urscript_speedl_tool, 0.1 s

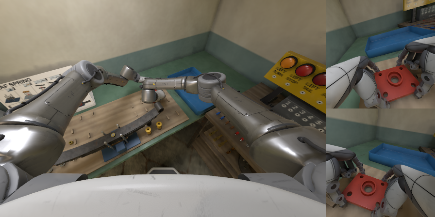R -52 654 556, -24 90 35, 84 1 55, 58, tips 10 0 134, 15 101 135, 7 47 73, -11 44 64. L -101 649 620, 21 94 -26, -76 0 -65, 57, tips 10 -1 134, 17 -102 136, 7 -47 73, -11 -44 65. Base. Head 0 55. Camera 690, 0 82 57, 100 0 0

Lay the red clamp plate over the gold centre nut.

speedl(in_tool([0.023, -0.005, -0.053, 0.00, 0.00, 0.00]), a=5) # right
rq_move(150) # right
set_thumb([0.000, 0.000, 0.000]) # right
set_index([0.000, 0.000, 0.000]) # right
set_middle([0.000, 0.000, 0.000]) # right
set_ring([0.000, 0.003, -0.019]) # right
speedl(in_tool([0.018, 0.008, -0.046, 0.00, 0.00, 0.00]), a=5) # left
rq_move(152) # left
set_thumb([0.000, 0.000, 0.000]) # left
set_index([0.000, 0.000, 0.000]) # left
set_middle([0.000, 0.000, 0.000]) # left
set_ring([0.000, 0.000, 0.000]) # left
set_base([0.000, 0.000, 0.00])
set_head([0.00, 0.00])
